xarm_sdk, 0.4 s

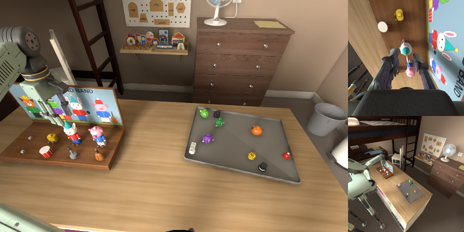R 634 429 967, 1 0 -100, 98 -21 1, 36. Base. Head 5 42. Camera 239 7 1352, 74 6 -67, 9 -100 0
arm.set_servo_cartesian([634.4, 429.3, 966.7, 179.7, -0.3, 77.6])
arm.set_gripper_position(257)
base.move(0.0, 0.0, 0.0)
head.move(4.9, 42.0)

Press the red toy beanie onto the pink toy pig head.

arm.set_servo_cartesian([636.8, 363.7, 973.3, 179.8, -0.3, 77.6])
base.move(0.0, -0.1, 0.0)
head.move(5.0, 42.0)
